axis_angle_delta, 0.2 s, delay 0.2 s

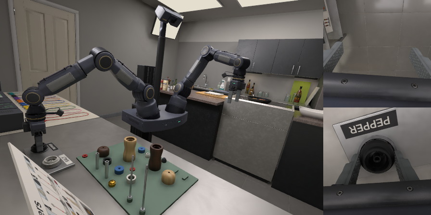R 34 -744 897, 0 0 -100, 100 -4 0, 55. L 483 167 1139, 0 0 -100, 0 100 0, 110. Base. Camera 837 -842 1291, -67 70 -25, 70 70 11

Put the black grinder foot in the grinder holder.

right position: 0.0 0.0 -0.3; rotation: -0.95 -0.25 0.20 0.1; gripper: 6.9
left position: 0.0 0.0 0.0; rotation: -0.65 -0.76 -0.02 0.1
base: 0.0 0.0 0.0
